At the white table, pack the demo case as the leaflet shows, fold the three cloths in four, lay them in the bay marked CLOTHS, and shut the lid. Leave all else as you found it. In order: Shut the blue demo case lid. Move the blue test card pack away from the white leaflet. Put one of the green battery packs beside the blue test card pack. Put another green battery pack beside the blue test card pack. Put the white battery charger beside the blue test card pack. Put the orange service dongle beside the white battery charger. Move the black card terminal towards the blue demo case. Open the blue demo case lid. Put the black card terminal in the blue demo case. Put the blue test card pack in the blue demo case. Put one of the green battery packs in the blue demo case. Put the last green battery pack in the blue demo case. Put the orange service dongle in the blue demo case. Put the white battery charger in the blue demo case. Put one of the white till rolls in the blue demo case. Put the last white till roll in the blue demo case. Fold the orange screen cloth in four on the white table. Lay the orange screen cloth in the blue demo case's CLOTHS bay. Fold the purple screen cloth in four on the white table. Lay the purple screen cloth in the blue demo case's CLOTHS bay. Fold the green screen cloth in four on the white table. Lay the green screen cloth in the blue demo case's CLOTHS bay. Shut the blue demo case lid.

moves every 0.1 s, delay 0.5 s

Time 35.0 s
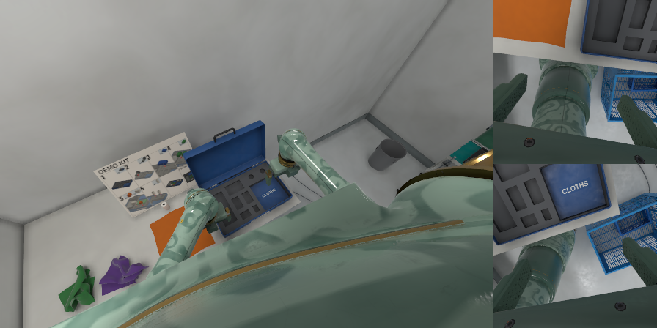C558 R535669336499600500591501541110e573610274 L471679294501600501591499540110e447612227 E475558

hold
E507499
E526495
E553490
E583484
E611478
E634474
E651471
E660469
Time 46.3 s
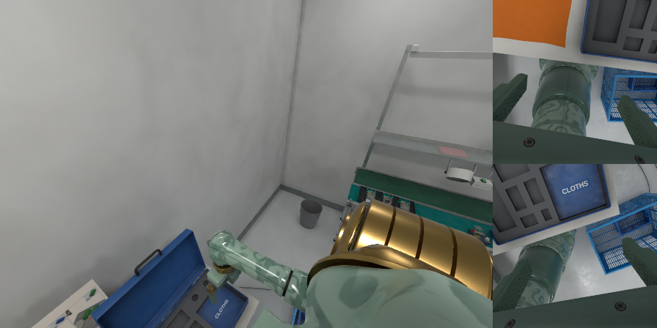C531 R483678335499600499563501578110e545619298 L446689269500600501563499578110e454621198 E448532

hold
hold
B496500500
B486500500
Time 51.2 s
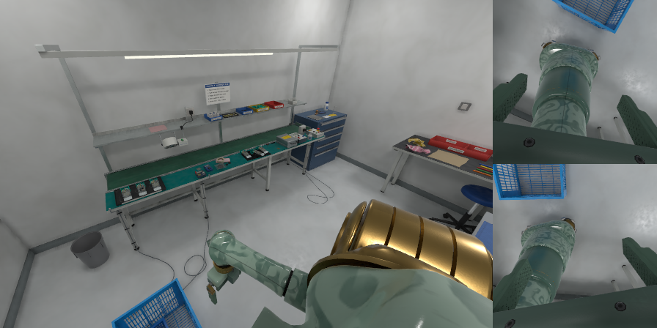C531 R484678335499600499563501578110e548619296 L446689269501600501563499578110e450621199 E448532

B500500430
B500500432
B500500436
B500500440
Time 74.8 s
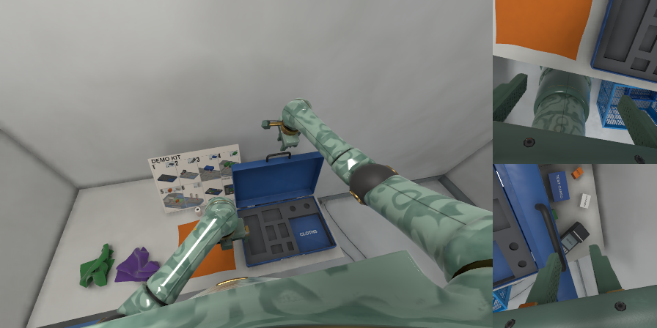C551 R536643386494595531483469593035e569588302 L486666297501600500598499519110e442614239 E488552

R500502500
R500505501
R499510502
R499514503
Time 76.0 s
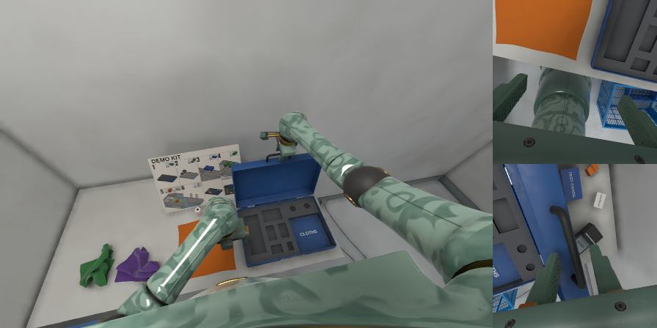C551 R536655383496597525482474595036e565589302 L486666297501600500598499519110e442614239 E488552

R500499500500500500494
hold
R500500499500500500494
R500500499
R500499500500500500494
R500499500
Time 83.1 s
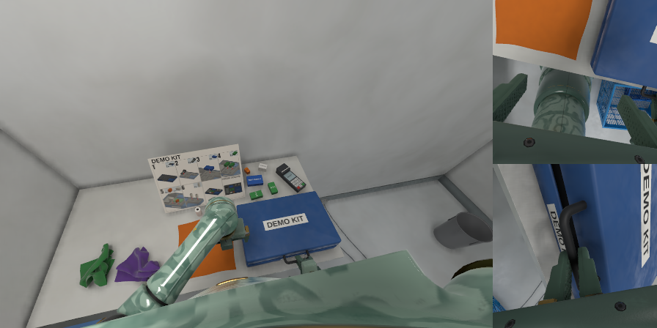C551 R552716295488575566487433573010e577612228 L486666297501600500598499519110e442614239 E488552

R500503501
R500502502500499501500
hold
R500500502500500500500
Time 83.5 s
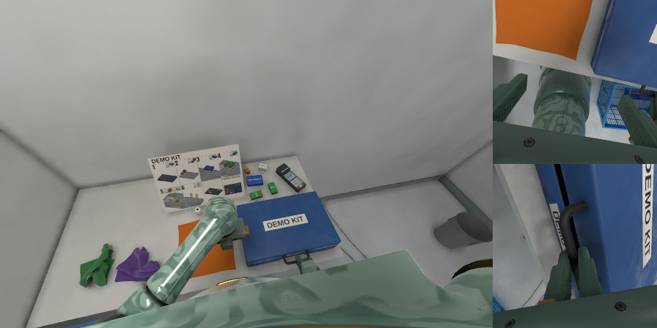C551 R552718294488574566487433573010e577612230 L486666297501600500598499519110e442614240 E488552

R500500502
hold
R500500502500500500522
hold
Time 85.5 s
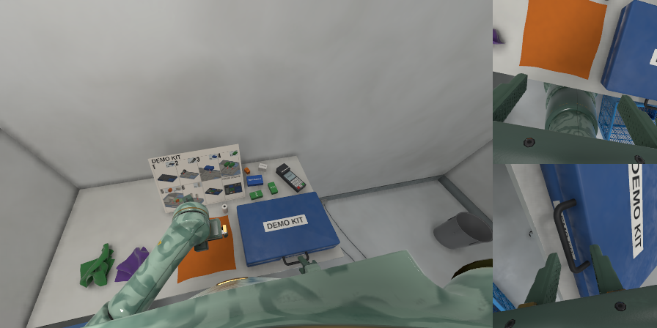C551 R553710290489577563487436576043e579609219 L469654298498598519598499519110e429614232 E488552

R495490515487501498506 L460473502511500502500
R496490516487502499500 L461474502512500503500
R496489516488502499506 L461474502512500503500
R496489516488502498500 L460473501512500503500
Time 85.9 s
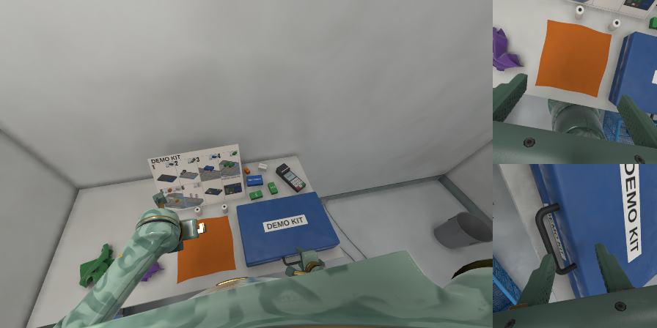C551 R552706295491584553487446583049e589607228 L455646299495595532598499519110e415612226 E488552

R496489515488502498505 L460473501511500503500
R496489514488501499500 L461474501511500503500e464460482
R496489514488501499500 L464475501511500502500
R497491511491501499500 L473480501508500502500
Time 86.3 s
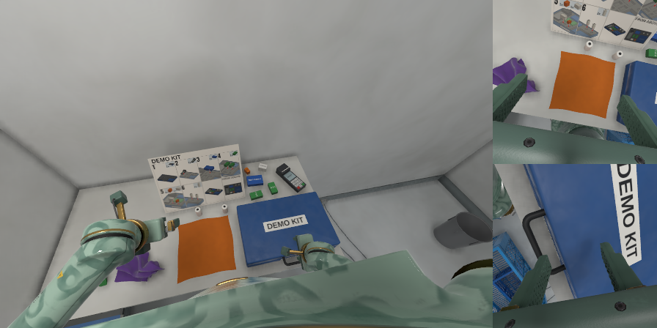C551 R550701302495594534487466593067e594607241 L435632300491586550598499518110e399604219 E488552

R498494508494501499500 L482487501505500502500
R499497504 L491493501503500501500
R500499501499500500503
hold
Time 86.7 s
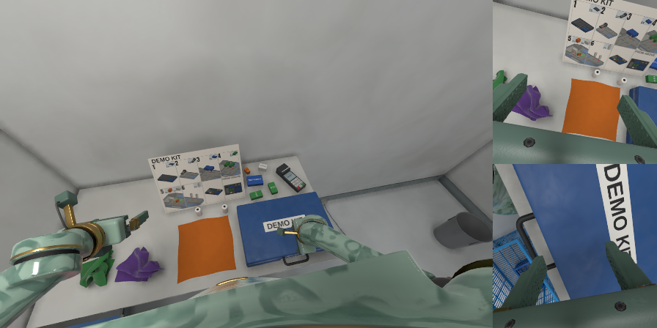C551 R549697308497598519488481597072e593608251 L420622301489577563598500518110e382588210 E488552

hold
hold
hold
hold
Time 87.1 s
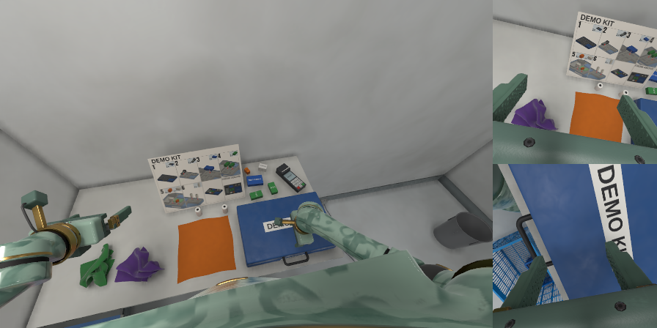C551 R548694312499600508489491599074e590608257 L411616302488571569598500518110e374577206 E488552

R501500499 B500500501
R502500499500501500500 B500500503
R503500498 B500500504
R504500498500501500500 B500501505
R505500497500502500500 B500501507
R506499496 B501501509
R507499496500502500500 B501501510
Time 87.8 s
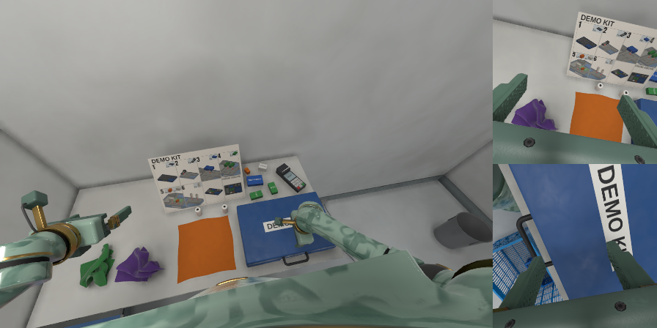C551 R548694312498600508489492599075e590608257 L411616302487571569598500518110e374577206 E488552

R508500496500502500500 B500501511
R508500496500502500500 B500501512
R509500494500503500500 L500499499 B500501514
R510500494500503500500 B500501515
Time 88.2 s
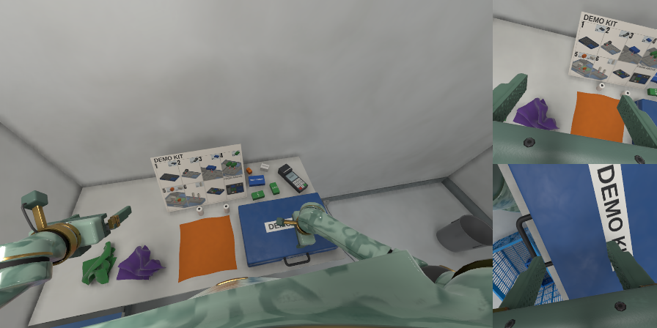C551 R549694311498600508491492599075e591607256 L411616302487571569598500518110e374577206 E488552

R511500494501503500500 B501502516
R512500493500504500500 B501502517
R512500493500504500500 B501502518
R512500492500504500500 B501502519
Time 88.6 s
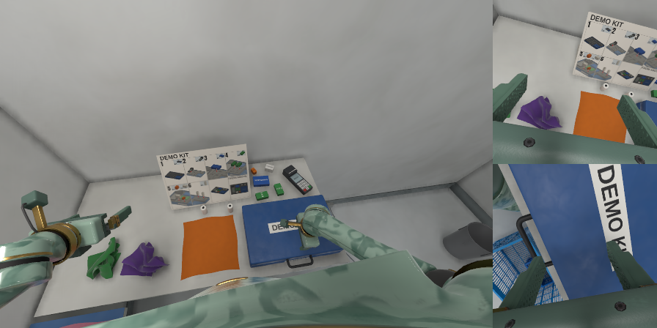C551 R552694309499600508493492599075e594607255 L411616302487571569598500518110e374577205 E488552

R513500491500504500500 B500502520
R513499491500504500500 B500502520
R514499490500504500500 B501502521
R514500490500504500500 B501502522
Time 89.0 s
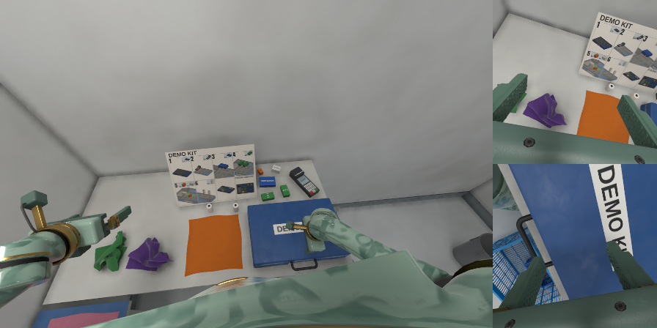C551 R557694307499600509498491600075e597605252 L411616302487571569598500518110e374577205 E488552

R514500490500504500500 B501502523
R514500488500505500500 B501502523
R514500488500505500500 B500502523
R514500488500504500500 B500502524
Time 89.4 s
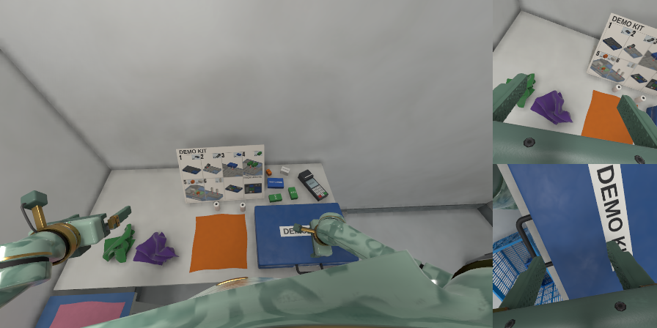C551 R562694303500600509505491600075e601603249 L411616302487571569598500518110e374577205 E488552

R513500487500504500500 B501503524
R513500488500505500500 B501503524
R513500488500505500500 B501502524
R513500487500505500500 B501502524
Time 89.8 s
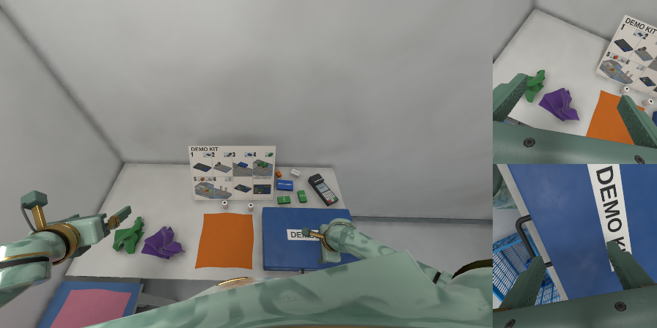C551 R569694297500600509513491599075e606600244 L411616302487571569598500518110e374577206 E488552

R514500486500505500500 B501502524
R513499487500504500500 B500502524
R512499487500504500500 B500502523
R511500487500505500500 B501503522
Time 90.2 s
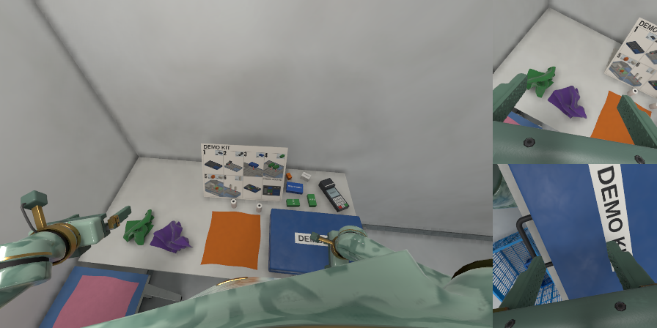C551 R575694292501600509520491598075e609597240 L411616302487571569598500518110e374577206 E488552

R511500487500505500500 B501503522
R510500487500504500500 B501502522
R510500487500504500500 B501501521
R510500488500504500500 B501502520
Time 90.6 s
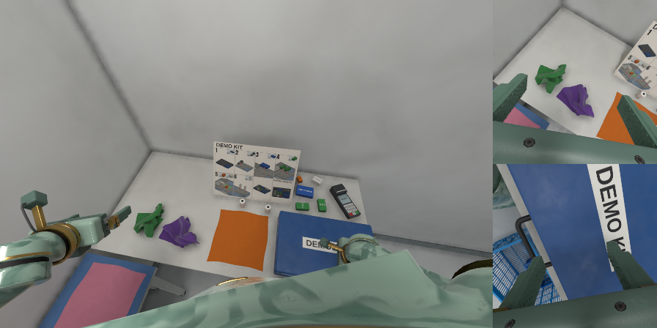C551 R581694286501600509527491596075e613593236 L411616302487571569598500518110e374577206 E488552

R509500488500503500500 B500502519
R507500489500503500500 B500502518
R507500489500504500500 B501502517
R507500489500504500500 B501501516
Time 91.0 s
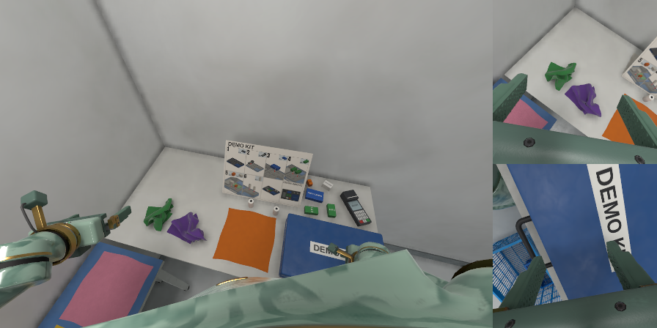C551 R585694281502600509533491594075e615590233 L411616302487571569598500518110e374577205 E488552

R506500491500503500500 B500501515
R506500491500502500500 B500501514
R506499491500502500500 B501501513
R505499492500502499500 B501501511
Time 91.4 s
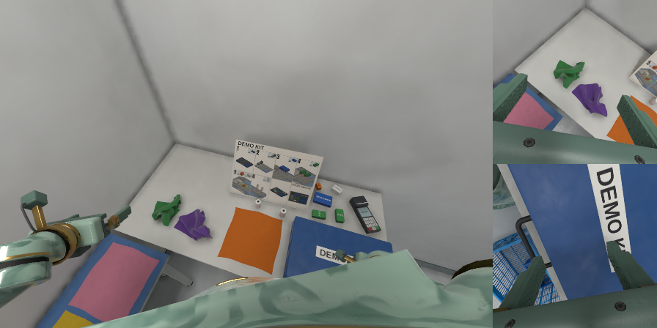C551 R590694275502600509539491592075e617587229 L411616302487571569598500518110e374577206 E488552

R503500494500502499500 B500502510
R502500495499502500500 B500501509
R503500495 B500501507
R503500496500501500500 B500501506
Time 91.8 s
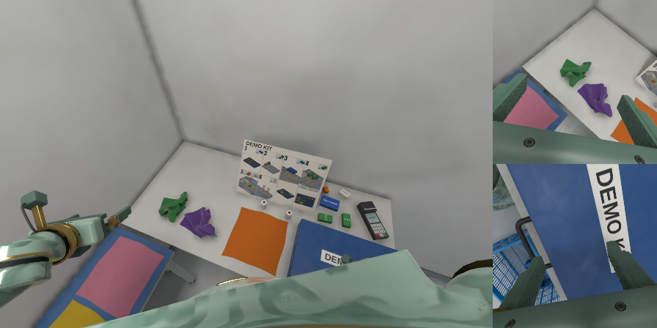C551 R592694271503600509543491590075e618585226 L411616302487571569598500518110e374577206 E488552

R502500497 B500500504
B500500503
R501500499
hold
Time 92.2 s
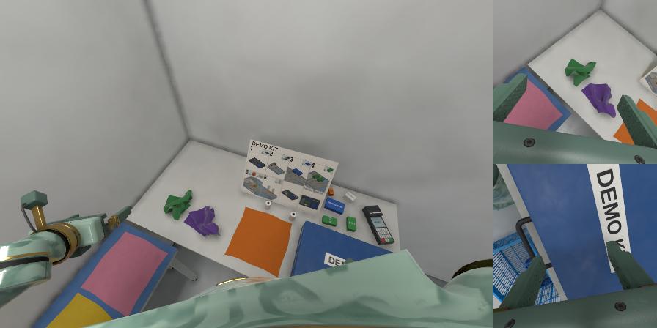C551 R594694268504600508546491588075e619584224 L411616302487571569598500518110e374577206 E488552

hold
R502499505
R504499512
R506499522499500500500
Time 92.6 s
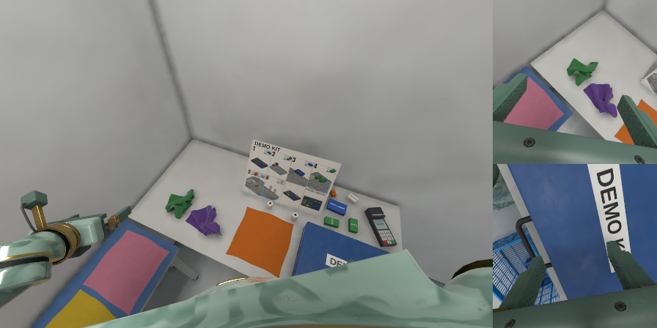C551 R595694266504600508547491588075e618584224 L411616302487571569598500518110e374577206 E488552

R508498531499500501500
R510497537499500501500
R512497539498500501500
R512497538
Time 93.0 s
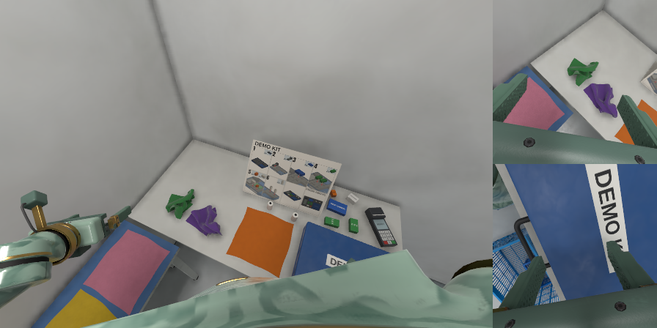C551 R596694268504600508547491588075e619584224 L411616302487571569598500518110e374577206 E488552

R512497540499500500500
R511497539498501501500
R511497540
R511497539499500500500
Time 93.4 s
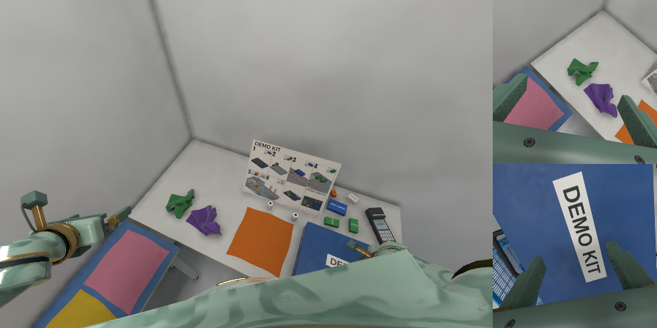C551 R600693282503600506547493588075e620585233 L411616302487571569598500518110e374577206 E488552

R512497539499500500500
R512497539499500501500
R512497538499500501500
R511497536499500500500
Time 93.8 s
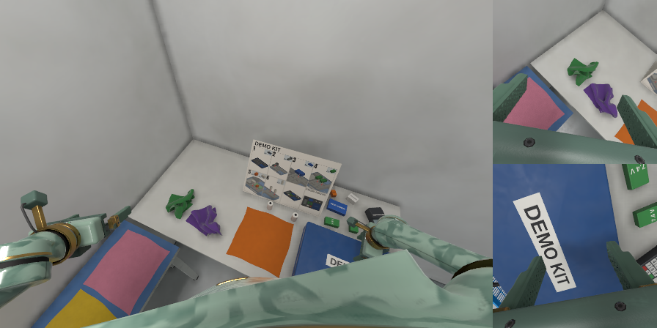C551 R605692300502600504547496588075e619587246 L411616302487571569598500518110e374577206 E488552

R509498532499500500500
R507498525
R504498515
R502499506
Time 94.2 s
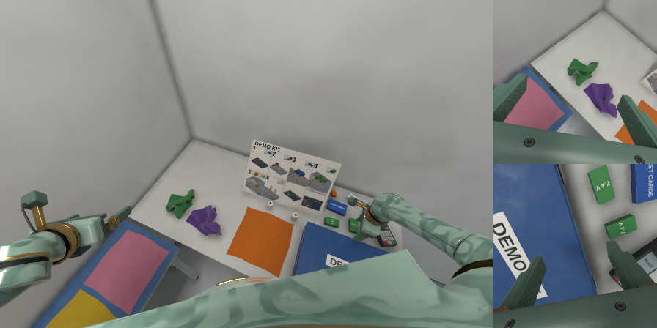C551 R611691317500600502547498588075e614590258 L411616302487571569598500518110e374577206 E488552

hold
hold
R500500500499500500500
hold
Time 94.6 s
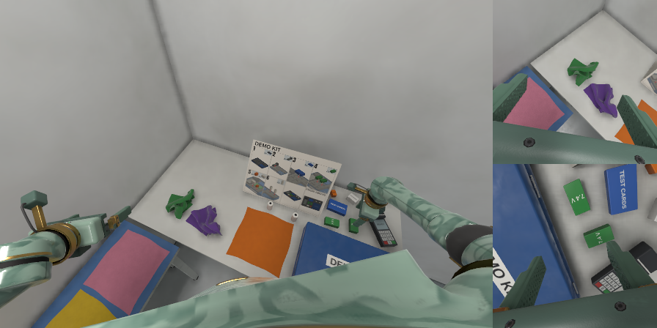C551 R615691330500600500547500588075e607593271 L411616302487571569598500518110e374577206 E488552

hold
hold
L500500499
L500502499
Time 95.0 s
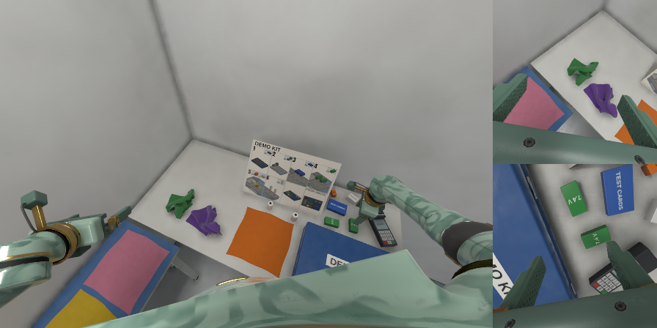C551 R615691331500600500547500588075e606593273 L411616302487571569598500518110e374577206 E488552

R500499500e504504495 L500504500e503508498
Re506505494 L500505500e503512498
Re507505495 L500506500e502511499
R501499500e507504495 L500508500e502511499
Re508505495 L500510500e503513499
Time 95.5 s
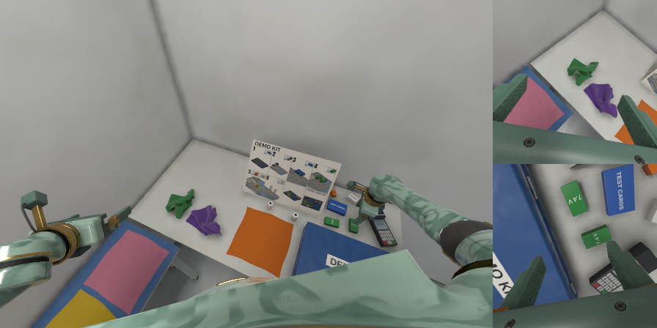C551 R615691331500600500547500588075e605593273 L411616302487571569598500518110e374577206 E488552

Re509505495 L500511500e503514498
R500499499500500500500e509506495 L500512500e503515498
R500499500e510507494 L500513500e502517499
Re510508495 L500515499e502518499
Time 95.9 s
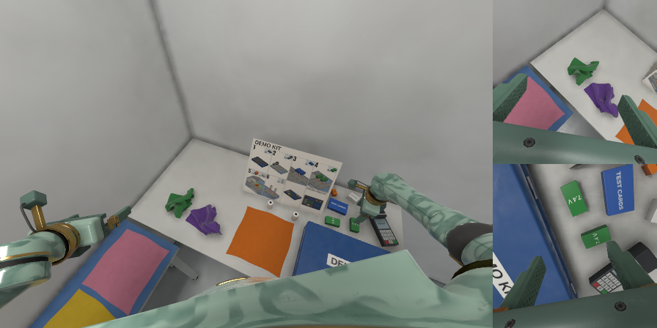C551 R615688331500600500547500588075e607592271 L411616302487571569598500518110e375578205 E488552

Re510508495 L501516499e502519498
Re511507496 L500517500e502520499
Re511507496 L500518500e502521499
Re511508496 L500518500e503522499
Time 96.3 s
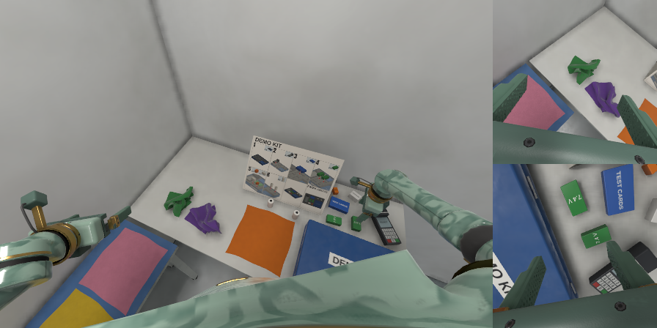C551 R615683331500600500547500588075e611590269 L411616302487571569598500518110e376580204 E488552

Re511508496 L500520500e503523499
R500499500e511507497 L500520500e502523499
R500499500500500500500e510507497 L500521500e502523499
Re510507498 L500522499e503523498
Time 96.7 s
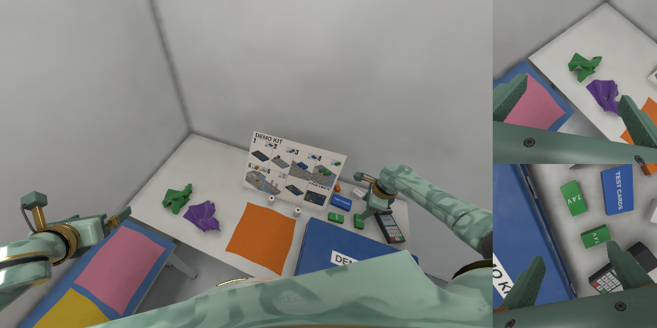C551 R615675331500600500547500588075e616586267 L411616301487571569598500518110e377581204 E488552

Re509506499 L500522499e503524498
Re509506499 L500522500e503524498
Re508506499 L500522500e504524498
Re508505500 L500523500e508528496
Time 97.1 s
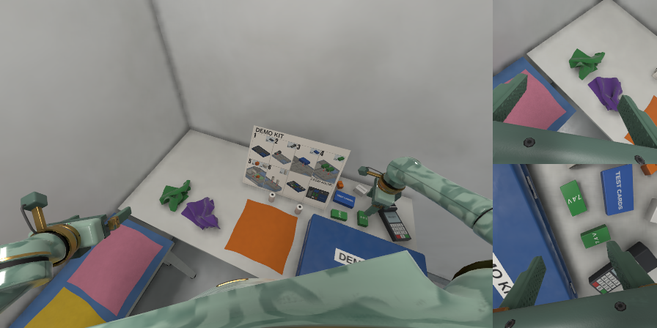C551 R615668330500600500547500588075e621581265 L411616301487571569598500518110e378583203 E488552

Re508504500 L500522500e511531496
Re508503500 L500521500e509529497
Re507503501 L500522500499500500500e506526498
Re506502501 L500521500e502521500
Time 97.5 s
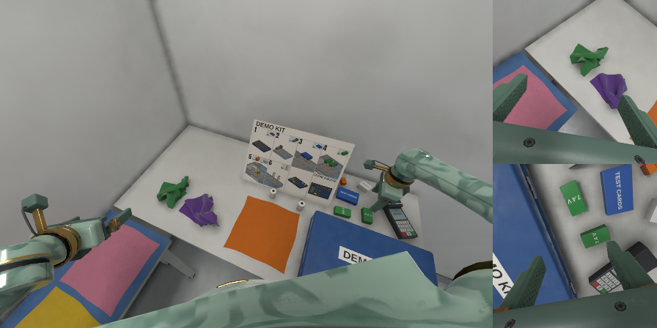C551 R615657330500600500547500588075e625574264 L411617301487571569598500518110e380583202 E488552

R499500500e506501501 L500520500e500519501
Re506500502 L500521500e500519501
Re506498502 L499522500499500500500e500520501
Re505496503 L499522500e499520501
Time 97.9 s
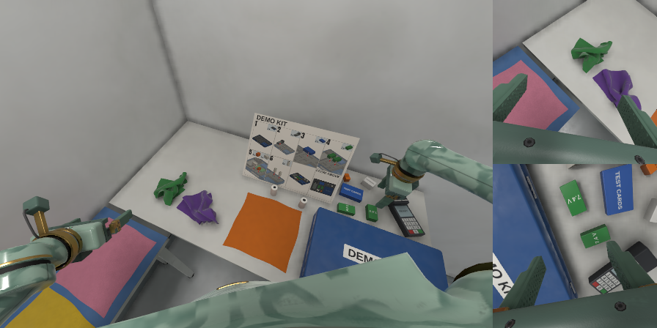C551 R615648329500600500547500588075e629566263 L411618300487571569598500518110e383587199 E488552

Re505493504 L500521500499500499500e499520502
Re503486507 L500519500e498520502
R499500500e500475513 L500518500499500500500e498519503
Re497471515 L500518500e499517503
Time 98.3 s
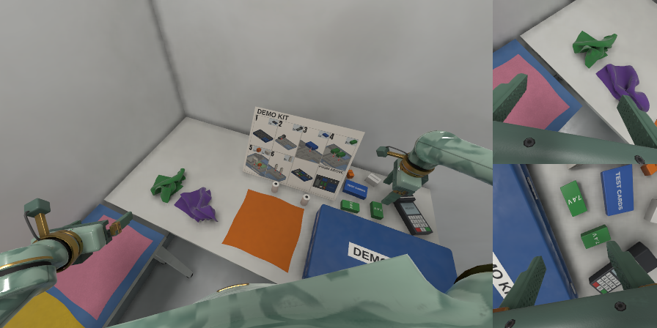C551 R616639328500600500547500588075e632558262 L412619299487572569598500518110e384588198 E488552

Re495478512 L500516501e500514502
Re496487507 L500515500499500500500e500513501
Re497493504 L500512499e500511501
Re497496503 L500511500e500510500
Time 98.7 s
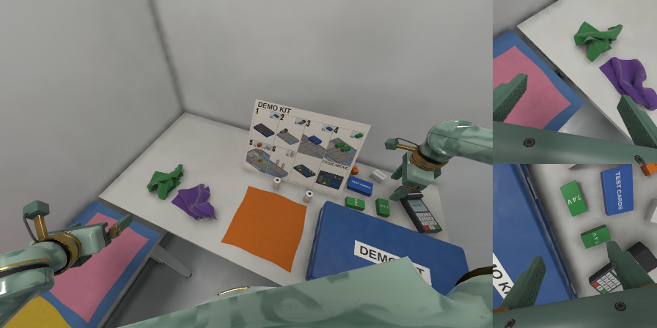C551 R616630326500600500548500588075e634545263 L412619297488573568598500518110e384587197 E488552

R500501500e498497502 L500510500e500508500
Re498499501 L500509500e500507500
L500506500e500505501
L500504500499500500500e499504501
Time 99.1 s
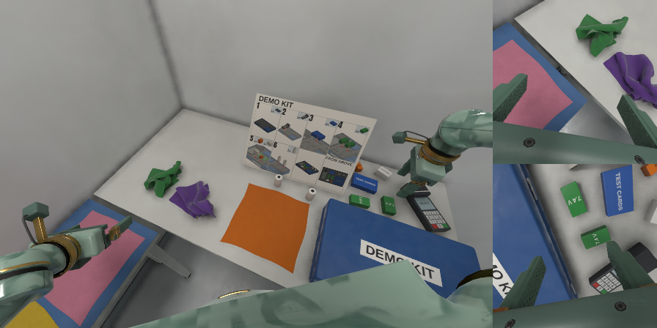C551 R616623325500600500548500588075e633528266 L412619296488574567598500518110e384587197 E488552

L500502500e500503500
hold
hold
hold
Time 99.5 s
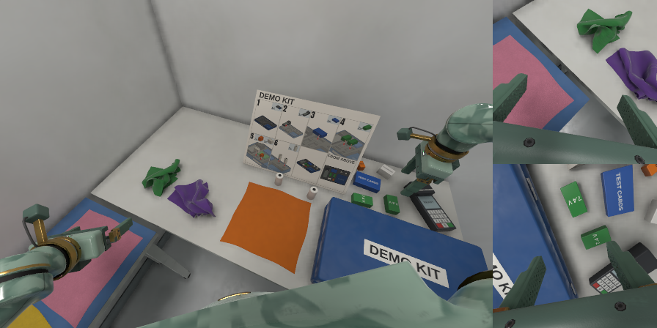C551 R616619324500600500548500588075e632523266 L412620295488574566598500518110e384587196 E488552

Re503508496
Re504510494
R500501500e504512494 L500500499
R501504504e504517496
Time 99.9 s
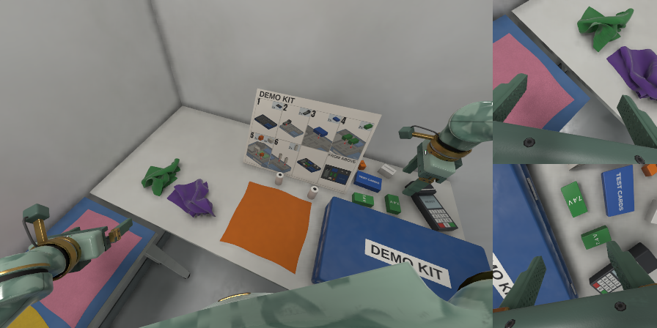C551 R616618324500600500548500588075e632522266 L412620295488574566598500518110e384587196 E488552

R501508510e504529499
R503515518e503560496
R506521525e496583497
R506524530e484578508
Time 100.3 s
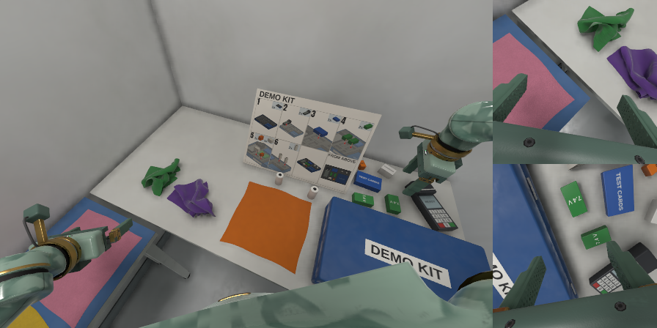C551 R616618324500600500548500588075e633524265 L412620295488574566598501518110e384587196 E488552

R505527532
R503529532501500499500
R502530530
R502531523
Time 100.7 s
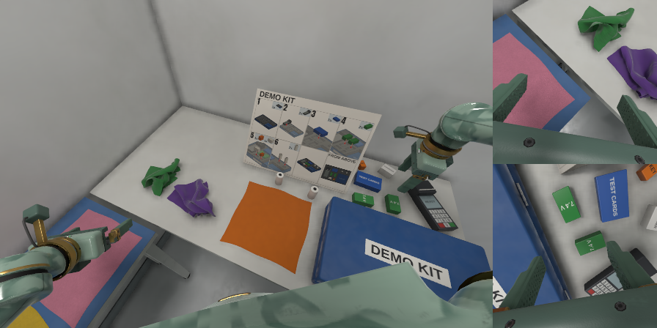C551 R617623330499600500547501588075e634540263 L412620295488574566598500518110e384587196 E488552

R502531518
R502523513
R501514507
R501507503
